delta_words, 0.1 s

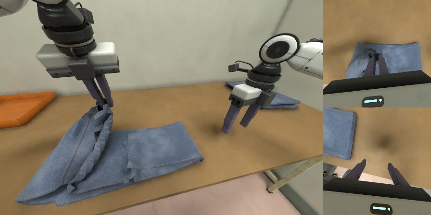R 277 290 291, 0 100 0, 94 0 35, 84. L -173 182 285, -8 95 30, 96 0 27, 12. Base. Head 0 35. Camera 1203, 0 57 82, 100 0 0

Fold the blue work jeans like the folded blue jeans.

R right 0 close 1 L right 0 tipaway 0 close 5 B500500437
